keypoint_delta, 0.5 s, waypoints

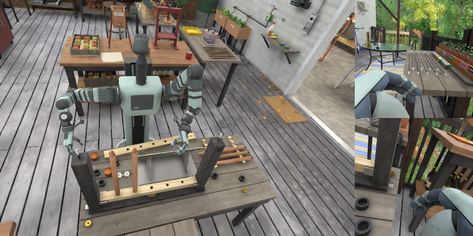R -451 993 699, 48 87 -8, -17 0 -99, 65, tips 13 0 104, 20 78 105, 5 78 105, -8 34 55. L 111 843 646, -63 55 -55, -57 16 81, 37, tips 13 -15 104, 20 -64 105, 5 -64 105, -8 -34 56. Base. Camera 1814, 10 68 73, 99 -15 0

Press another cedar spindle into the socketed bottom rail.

R500500500500501504498501495t500500500i500500500m500500500r500500500 L627507604579578542554571541i500500499m500500500r500500500 B500500500
